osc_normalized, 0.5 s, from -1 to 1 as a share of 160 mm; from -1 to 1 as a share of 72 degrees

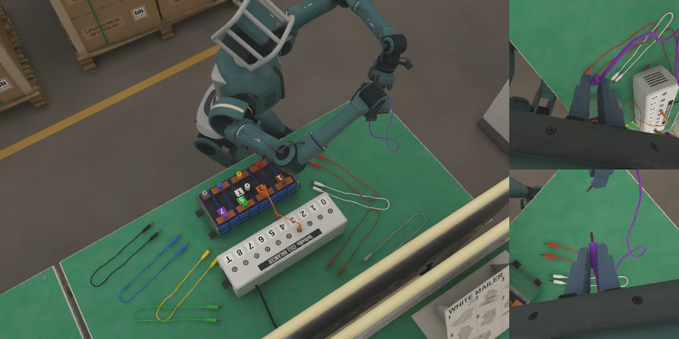R 485 -102 331, 2 37 -93, 94 31 14, 10. L 484 17 261, -8 -34 -94, 37 -88 29, 10. Base. Camera 486 -1032 1617, -19 42 -88, 94 34 -4

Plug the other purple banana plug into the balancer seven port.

[0.000, 0.000, 0.000, 0.000, 0.000, 0.000, 1.00, 0.000, 0.000, 0.000, 0.000, 0.000, 0.000, 1.00, 0.016, -0.080, -0.196]
